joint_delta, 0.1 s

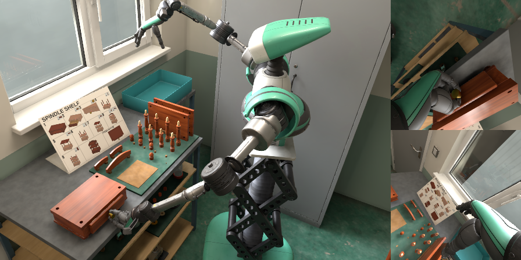R joints 113 37 -74 79 -103 94 -140, 556 -169 570, 0 0 -100, 100 0 0, 96, tips 15 -12 123, 21 106 124, 4 106 125, -13 107 122, -28 104 102. L joints 61 56 -104 64 5 10 -103, 596 380 50, 92 -38 -7, 7 -2 100, 3, tips 12 -35 123, 23 -60 125, 7 -45 69, -10 -42 62, -22 -41 55. Torso joints 367. Base. Camera 163 1240 1112, 10 -82 -57, -99 -14 3

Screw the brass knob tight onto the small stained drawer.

R500499500498500500499500 L501498497497500501502497t500485497i499514495m500500500r500500500l500500500
